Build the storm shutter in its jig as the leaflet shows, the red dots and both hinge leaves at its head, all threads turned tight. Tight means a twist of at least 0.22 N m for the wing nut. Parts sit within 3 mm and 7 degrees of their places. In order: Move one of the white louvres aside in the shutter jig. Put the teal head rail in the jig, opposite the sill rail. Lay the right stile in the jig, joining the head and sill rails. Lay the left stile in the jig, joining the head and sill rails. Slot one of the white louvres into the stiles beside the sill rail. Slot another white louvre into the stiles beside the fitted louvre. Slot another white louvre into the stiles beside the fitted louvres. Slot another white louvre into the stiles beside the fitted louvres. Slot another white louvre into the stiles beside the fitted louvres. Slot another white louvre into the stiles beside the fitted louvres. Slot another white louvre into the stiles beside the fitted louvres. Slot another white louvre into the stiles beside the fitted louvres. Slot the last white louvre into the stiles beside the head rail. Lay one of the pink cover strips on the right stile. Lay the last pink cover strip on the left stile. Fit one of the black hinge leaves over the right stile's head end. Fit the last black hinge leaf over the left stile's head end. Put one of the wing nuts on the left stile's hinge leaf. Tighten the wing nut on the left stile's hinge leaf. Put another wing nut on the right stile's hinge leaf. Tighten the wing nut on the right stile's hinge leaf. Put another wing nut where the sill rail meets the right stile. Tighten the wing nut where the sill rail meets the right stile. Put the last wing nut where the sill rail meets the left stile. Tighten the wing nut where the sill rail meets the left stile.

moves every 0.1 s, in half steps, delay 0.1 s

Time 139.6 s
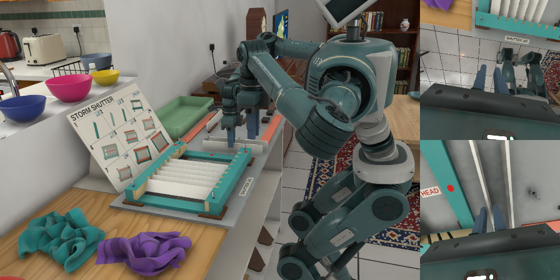C523 R513646573499600500532500595015e554560628 L523595473500600500542500591018e549568407

R500502500
R500500500500500500485
hold
R500500500
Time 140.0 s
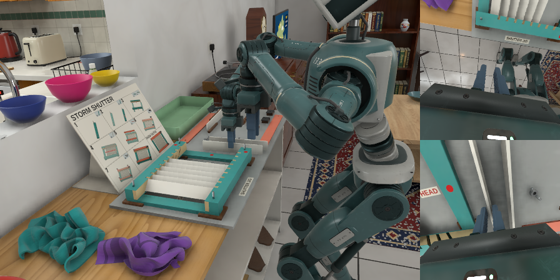C523 R513646572499600500532500595008e554560628 L523595473500600500542500591018e549568407

hold
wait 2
R500492500
R500482500
R496462495497500501500
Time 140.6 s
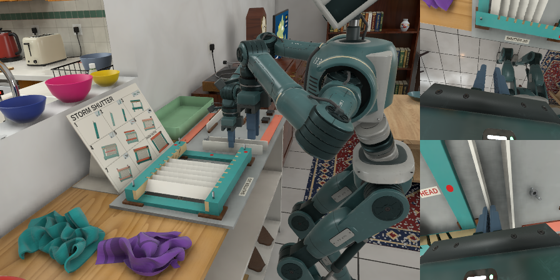C523 R513646572499600500532500595004e554560628 L523595473500600500542500591018e549568407

R488446488492500502500
R476432474480500506500
R462428458469502509500
R447434440457502514500e510506515
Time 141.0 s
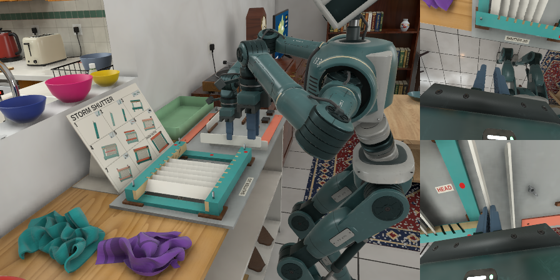C523 R510635570497600493531508595004e556557630 L523595473500600500542500591018e549568407

R434454428448502517500e503528511
R427482419440502522500
R426510421440502522500
R436530431449504518500
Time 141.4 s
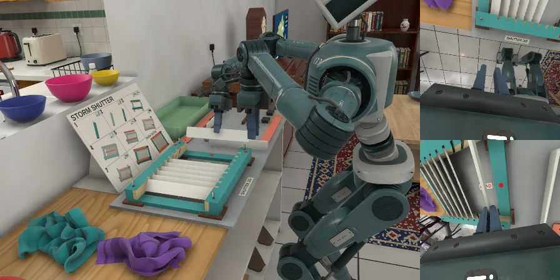C523 R497625555486590458529544585004e557563632 L523595473500600500542500591018e549568407

R452540448461504514500
R472538469475502511500
R488526488
R498514496496500502500
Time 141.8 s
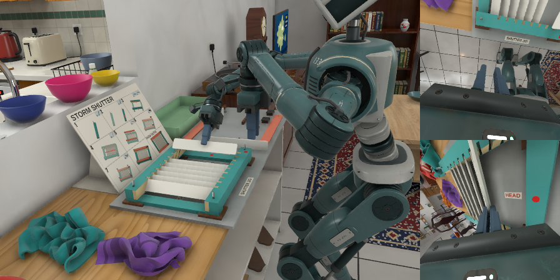C523 R487632544476572435525570567004e556580630 L523595473500600500542500591018e549568407

hold
hold
hold
R501500498
R502502497
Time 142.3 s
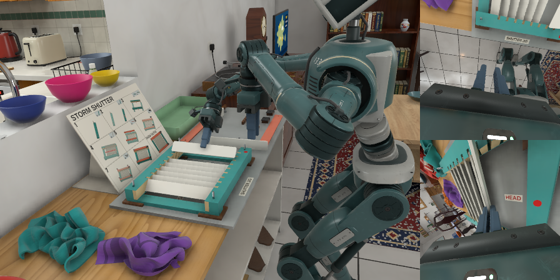C523 R486633543475570433524571566004e556582630 L523595473500600500542500591018e549568407

R500504496
R499508497
R499508497
R499508497
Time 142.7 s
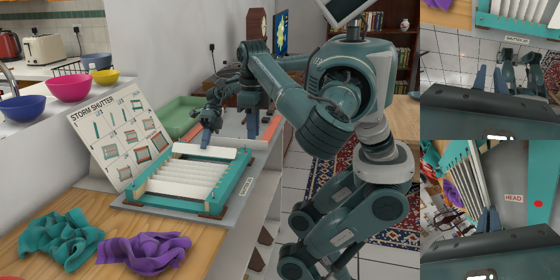C523 R486634543475571433524571566004e556582629 L523595473500600500542500591018e549568407

R499508497
R499510495
R496512488
R493516484
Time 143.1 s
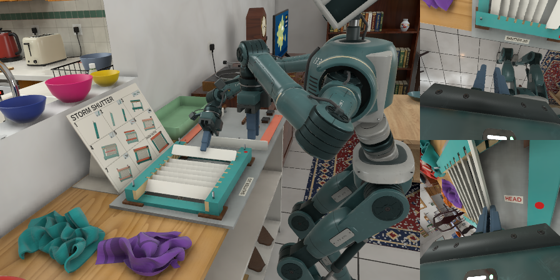C523 R486636542475570433524571566004e555583628 L523595473500600500542500591018e549568407

R492518481
R494520480
R492520481
R494518483
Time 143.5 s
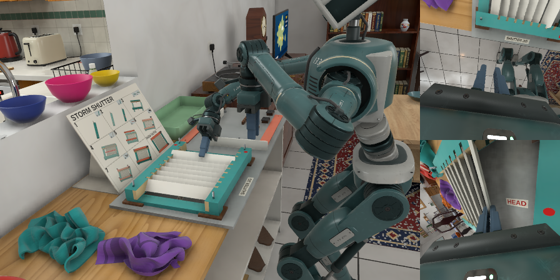C523 R485640538476570433524571566004e553586624 L523595473500600500542500591018e549568407

R496514488
R499510490
R498504496
hold
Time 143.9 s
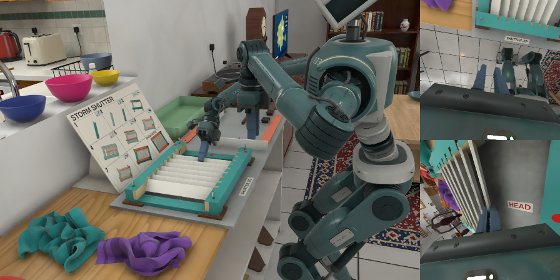C523 R484643535475570433524571566004e552588621 L523595473500600500542500591018e549568407

hold
hold
R500500500500500500514
hold
hold
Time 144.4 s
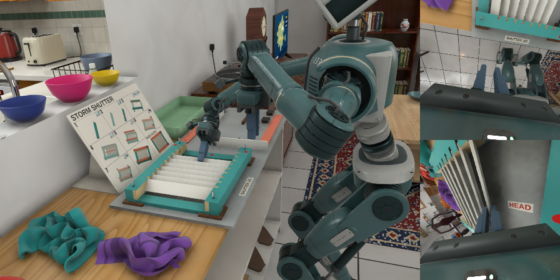C523 R484643535476570433524571566012e552588621 L523595473500600500542500591018e549568407

hold
R501498503
R503494507
R507486516
R514476527504500498500
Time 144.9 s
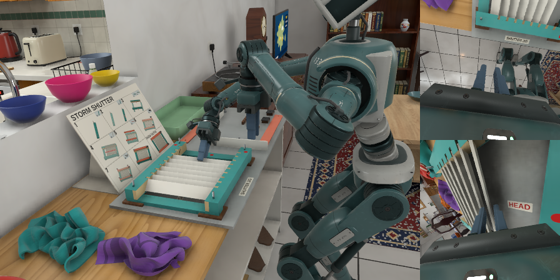C523 R484642536476570433524571566018e552587622 L523595473500600500542500591018e549568407

R524470542512500496500
R537466555521498492500e512434538
R550470568530498490500
R561476577539498486500
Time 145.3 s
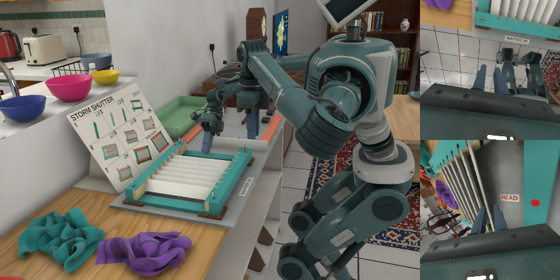C523 R489637544478576439526565572018e555579629 L523595473500600500542500591018e549568407

R569488583543498484497
R570496586545498483500
R571502587545498483500e518436513
R570504589547498484500
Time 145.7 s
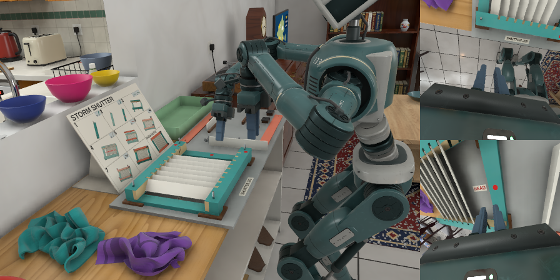C523 R503633561487592464530538587015e559564635 L523595473500600500542500591018e549568407

R565506581543498484500
R553510567536500487500
R537512548524500491500
R521512527515498495500
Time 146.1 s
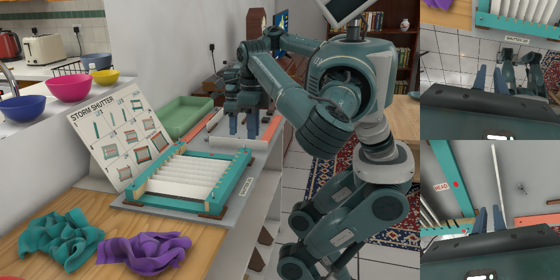C523 R516635578497600493533508594015e562555637 L523595473500600500542500591018e549568407

R510510511
R503504502
hold
hold
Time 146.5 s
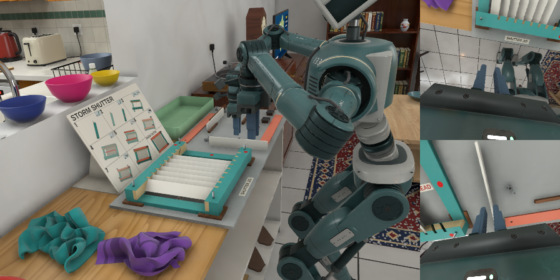C523 R519637582499600500532501595015e563554637 L523595473500600500542500591018e549568407

hold
R500506500
R500512500500502500500
R501522503
R501530503
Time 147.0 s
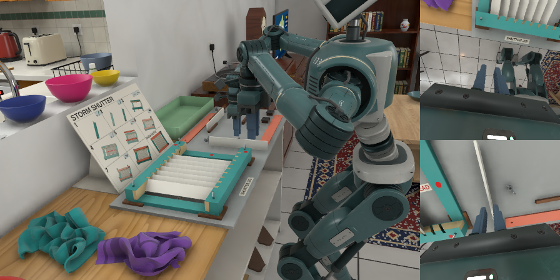C523 R519638582499600499533501595015e562555637 L523595473500600500542500591018e549568407

R500534500
R500530500
R500522500
R500514500
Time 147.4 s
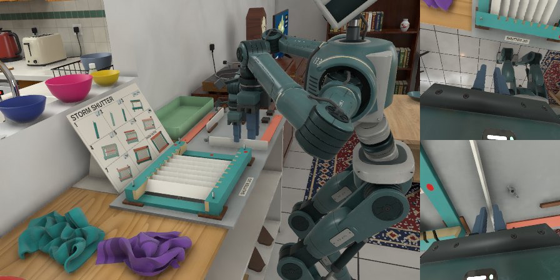C523 R519645582499600500533501595015e561558636 L523595473500600500542500591018e549568407

R500508500
hold
hold
R500500500501500498485
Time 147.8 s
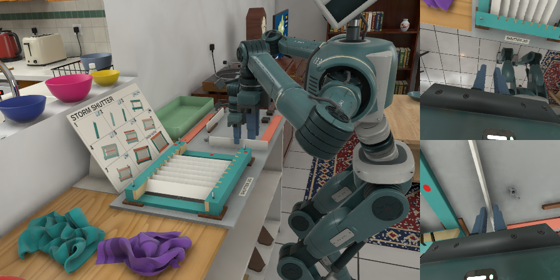C523 R519646582499600499533501594015e561559636 L523595473500600500542500591018e549568407

hold
hold
hold
hold
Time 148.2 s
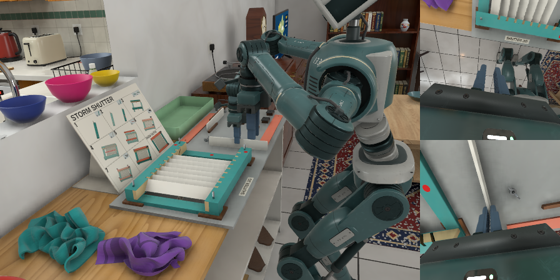C523 R519646582500600500533500594004e561559636 L523595473500600500542500591018e549568407

hold
R498490499499500502500
R496478495496500502500
R487456487491500504500e510476506
R475438476483500506500
R461424460474500508500
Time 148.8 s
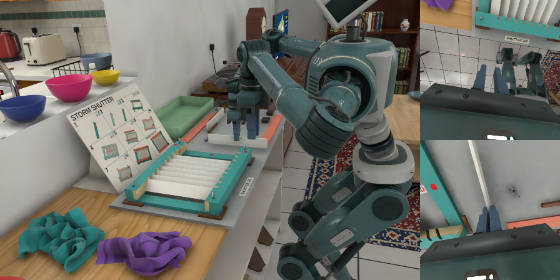C523 R518642581499600497533504594004e562557637 L523595473500600500542500591018e549568407

R452426448466502510500
R440440436456502515500
R431464428449502518500
R425492422446502519500
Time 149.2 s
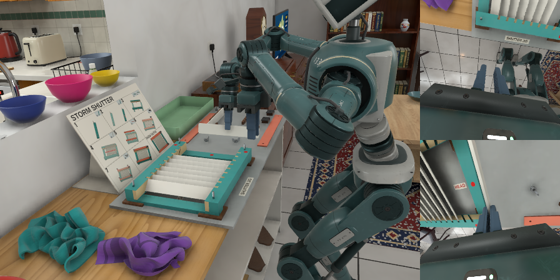C523 R508627570491596473532528590004e563557639 L523595473500600500542500591018e549568407

R425516422446500519500
R437534434453500516500
R452542452464502513500
R473536472479502508500
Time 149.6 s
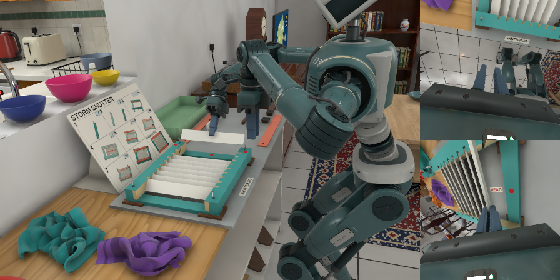C523 R493628554480578440526563573004e560574637 L523595473500600500542500591018e549568407

R489524487
R497512493498500503500
R499506497499500502500
hold
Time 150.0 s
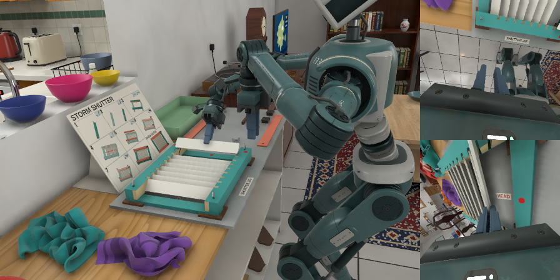C523 R489633550476571433524571567004e560581635 L523595473500600500542500591018e549568407

hold
hold
R501502498
R502506497
R502508497
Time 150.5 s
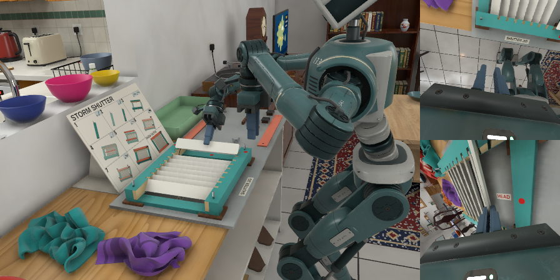C523 R489634550476570433524571566004e560582635 L523595473500600500542500591018e549568407

R499508497
R498508499
R498508496e496498495
R497508493
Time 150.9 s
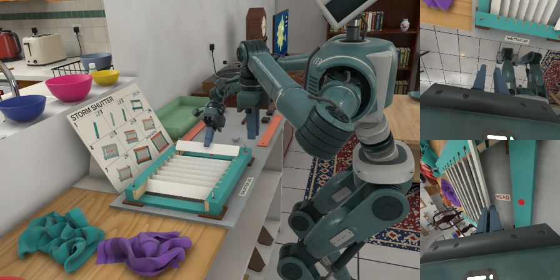C523 R489635550476570433524571566004e559583634 L523595473500600500542500591018e549568407

R496512488
R495516485
R494518483
R494520480
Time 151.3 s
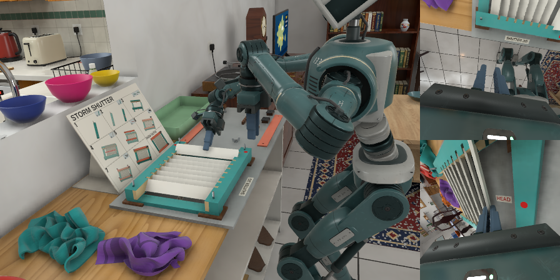C523 R488638547476570433524571566004e558583632 L523595473500600500542500591018e549568407

R494520480
R494518483
R494514487
R496510491
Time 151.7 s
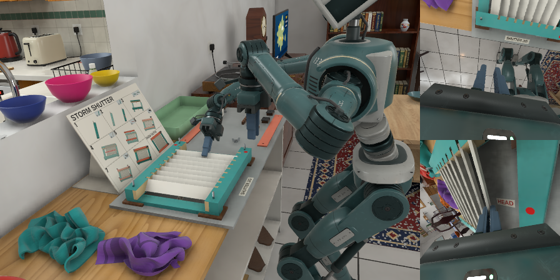C523 R487642543476570433524571566004e556586628 L523595473500600500542500591018e549568407

hold
hold
hold
R500502500500500500514
hold
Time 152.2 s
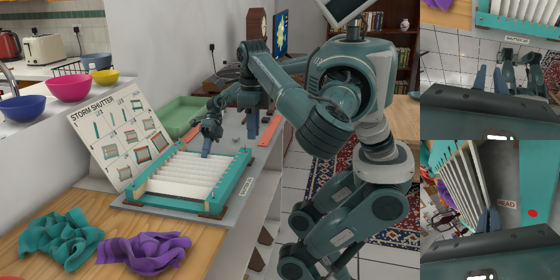C523 R486643542476570433524571566004e555587627 L523595473500600500542500591018e549568407

hold
hold
R501496503
R502490508
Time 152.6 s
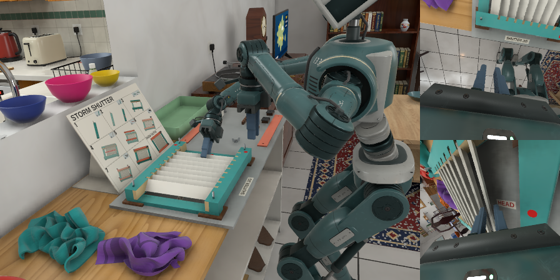C523 R486643542476570433524571566018e555587627 L523595473500600500542500591018e549568407

R505482519
R509472531501502498500
R510470553504510498500
R510476573509520496500
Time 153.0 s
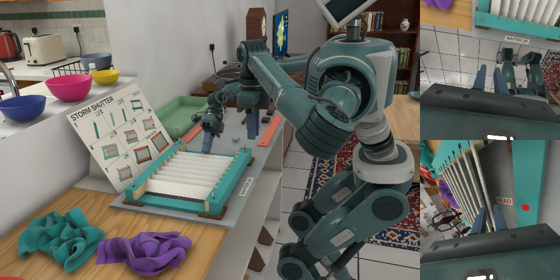C523 R488638547476571434525571566018e557585631 L523595473500600500542500591018e549568407

R507484593516532493500e529438545
R505492608518542490500e532426545
R503496619520548486497
R505500624519550484500
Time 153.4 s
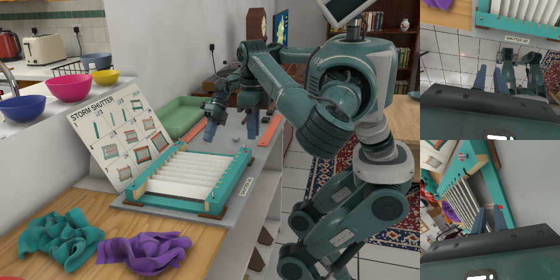C523 R489636568465579450546561564018e564572640 L523596473500600500542500591018e549567407

R506496622519548481500
R508500622517548480500
R509498625515550479500
R511498621513550478500e521470512
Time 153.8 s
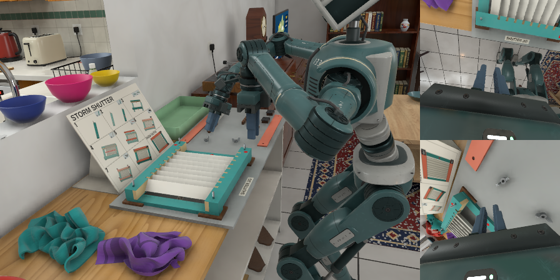C523 R491635594462589474574546549015e571563646 L523595473500600500542500591018e549568407

R511498621512550477500e516472508
R512498619510550476500
R512500619508550475500
R512496619506548475500
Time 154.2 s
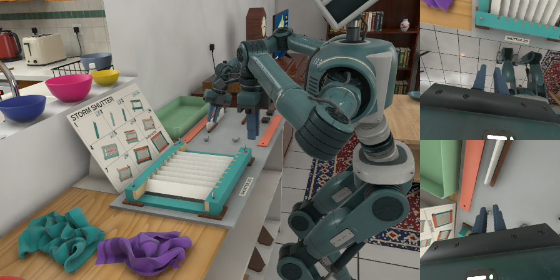C523 R493635620472596493594528520015e575558649 L523595473500600500542500591018e549568407

R514496616503548476500
R516498617499550474500
R514500609498546476500
R511504591498540480500
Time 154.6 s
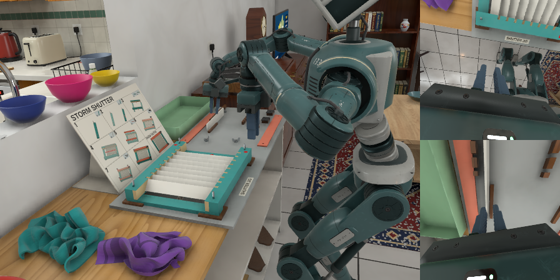C523 R496634645489599500598510485015e575559649 L523595473500600500542500591018e549568407

R507508565499530486500
R505512538498516492500
R501508517499506497500
R501504505
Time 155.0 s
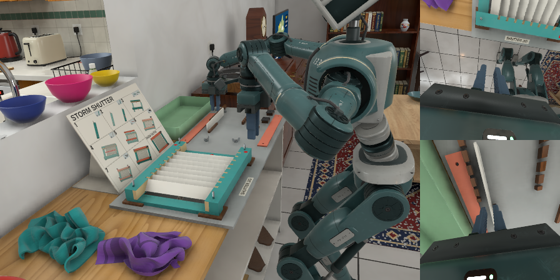C523 R498636657498600499595501468015e571563647 L523595473500600500542500591018e549568407

hold
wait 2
R500504500
R500512500
R499522502
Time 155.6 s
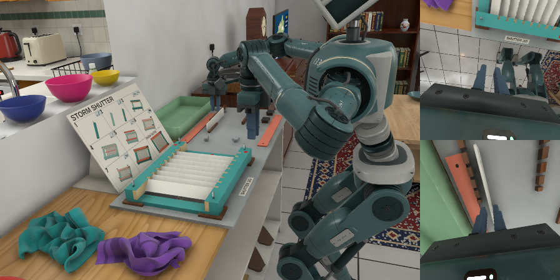C523 R498636657498600500594502467015e571564647 L523595473500600500542500591018e549568407

R499530502
R500534500
R500530500e491510495
R500522500501500498500
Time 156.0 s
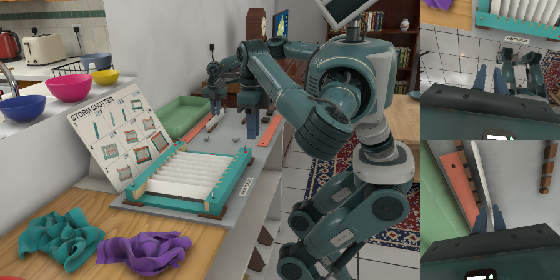C523 R497642657498600500594502467015e570567646 L523595473500600500542500591018e549568407

R500514500
hold
hold
hold
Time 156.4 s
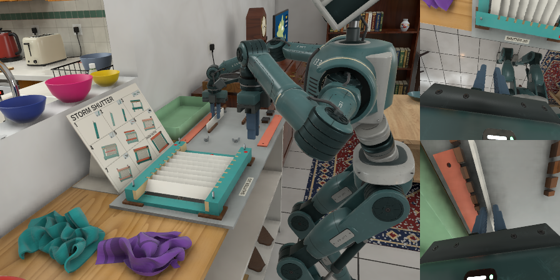C523 R497645657499600500594501467015e569568645 L523595473500600500542500591018e549568407

R500500500500500500485
hold
hold
hold
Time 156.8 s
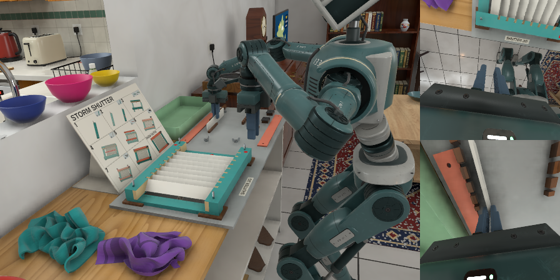C523 R497645657499600500594501467005e569568645 L523595473500600500542500591018e549568407

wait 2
R500490500
R500478500
R499452502
R498432499
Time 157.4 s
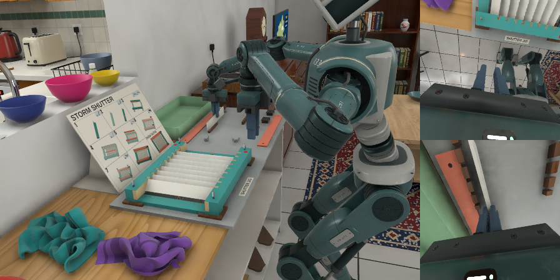C523 R498643657499600500594501467004e569567646 L523595473500600500542500591018e549568407

R498420487501496503500
R496424472502488508500
R493444446503474514500
R492468420503462518500
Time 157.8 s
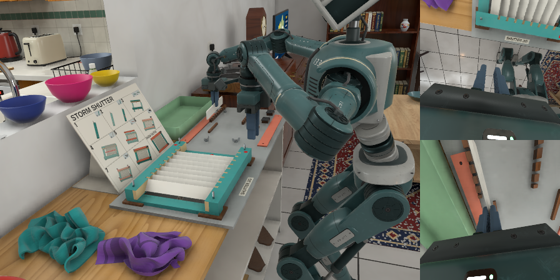C523 R497628655496600501596504471004e573559647 L523595473500600500542500591018e549568407

R490488401503454523500e525474513
R488494392502450524500
R486498387499446525500
R486500387494448525500
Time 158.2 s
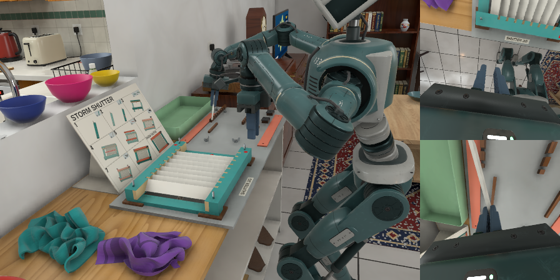C523 R495624635481598500598519502004e578553650 L523595473500600500542500591018e549567407

R487498385492448525500
R490498384490448524500
R489498382487448525500e489514496
R492498381486448524500e484516492
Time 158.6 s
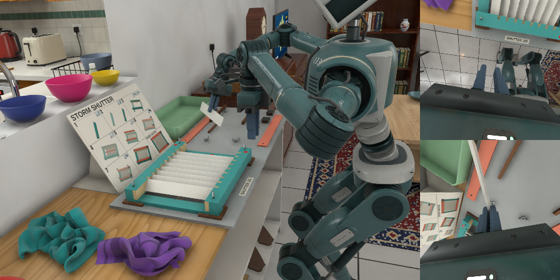C523 R493624611466593486585537537004e578555650 L523595473500600500542500591018e549568407

R492496381485448521500
R494496382481448519500
R495498380478448517500
R496498383479448515500
